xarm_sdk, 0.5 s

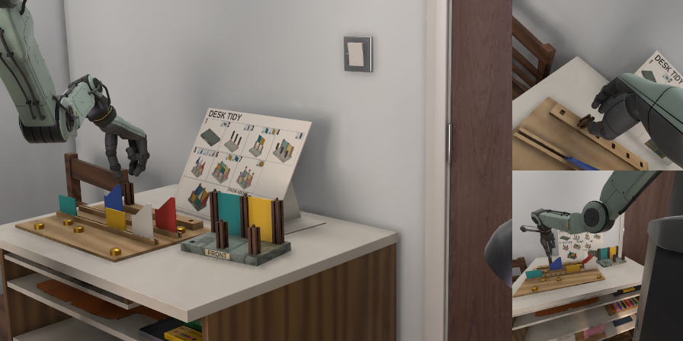R 226 717 120, 0 -1 -100, 74 67 0, 30, tips 19 32 149, 30 81 150, 8 81 150, -13 48 80. Base. Camera 451 -1491 581, 6 98 -21, 100 -6 -4
arm.set_servo_cartesian([225.7, 716.6, 119.6, -179.9, 0.4, 132.0])
arm.set_gripper_position(222)
arm.move_thumb(18.9, 31.6, 149.0)
arm.move_index(30.4, 80.9, 149.9)
arm.move_middle(8.0, 80.8, 149.7)
arm.move_ring(-13.2, 48.1, 79.8)
base.move(0.0, 0.0, 0.0)

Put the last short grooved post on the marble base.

arm.set_servo_cartesian([227.7, 715.0, 101.4, -179.7, 0.0, 130.9])
arm.set_gripper_position(220)
arm.move_thumb(19.0, 31.6, 149.0)
arm.move_ring(-13.1, 48.1, 79.9)
base.move(-0.2, 0.0, 0.0)
